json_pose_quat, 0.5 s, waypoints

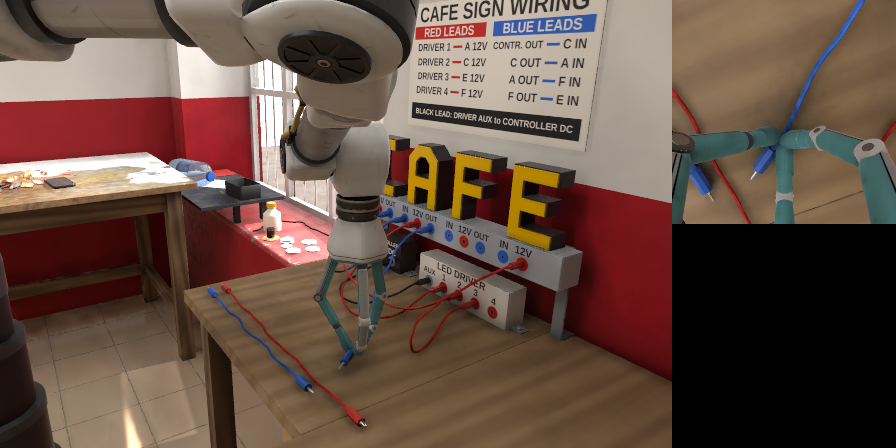R 464 -266 27, 0 0 -100, 56 -83 0, 0, tips 0 -10 198, 2 2 199, -6 4 197. Base. Camera 54 -809 433, 54 78 -30, 82 -57 0
{"arm": {"position": [0.464, -0.266, 0.027], "rotation": [0.001, 0.956, 0.295, 0.001], "gripper": 0.000, "thumb": [0.000, -0.010, 0.198], "index": [0.002, 0.002, 0.199], "middle": [-0.006, 0.004, 0.197]}, "base": [0.000, 0.000, 0.000]}

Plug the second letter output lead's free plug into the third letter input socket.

{"arm": {"position": [0.505, -0.242, 0.106], "rotation": [0.004, 0.865, 0.502, 0.006], "gripper": 0.004, "thumb": [0.000, 0.002, 0.194], "index": [-0.014, -0.008, 0.191], "middle": [0.005, -0.003, 0.192]}}
